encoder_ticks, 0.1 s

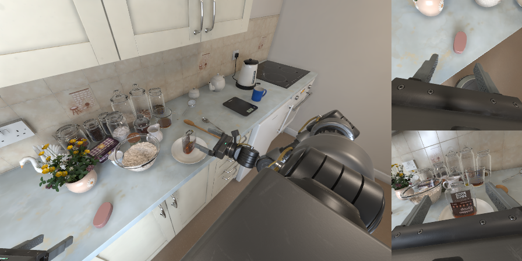R joints 3 77 -67 117 58 0 -126, 460 -431 148, 97 26 0, 26 -97 0, 110. L joints 90 47 -105 140 -46 -37 -58, 447 151 163, 45 -46 -77, -71 -71 1, 72. Torso joints 862. Camera 112 -57 654, 55 -50 -67, -68 -74 0
2084,2927,1283,3374,2707,2049,614,110,3077,2586,854,3636,1519,1631,1390,72,862

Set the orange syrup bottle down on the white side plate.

done
